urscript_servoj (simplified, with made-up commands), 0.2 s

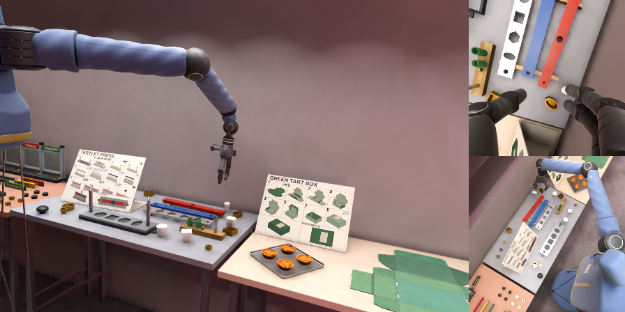R joints 96 63 -124 65 -65 20 91, 747 -770 1009, -2 10 -99, 100 7 -1, 66, tips 0 -47 176, 15 41 178, -15 41 178. Torso joints 923. Base. Camera -900 -1171 1419, 96 20 -17, 22 -97 7
servoj([1.6747, 1.0956, -2.1604, 1.1393, -1.1356, 0.3415, 1.5864])
rq_move(144)
set_thumb([0.000, -0.047, 0.176])
set_index([0.015, 0.041, 0.178])
set_middle([-0.015, 0.041, 0.178])
set_torso([0.923])
set_base([0.000, 0.000, 0.0000])

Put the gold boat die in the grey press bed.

servoj([1.6037, 1.0810, -2.1273, 1.0708, -1.0931, 0.3212, 1.7102])
rq_move(139)
set_thumb([0.000, -0.048, 0.176])
set_index([0.015, 0.046, 0.178])
set_middle([-0.015, 0.046, 0.178])
set_base([0.000, 0.000, -0.0003])
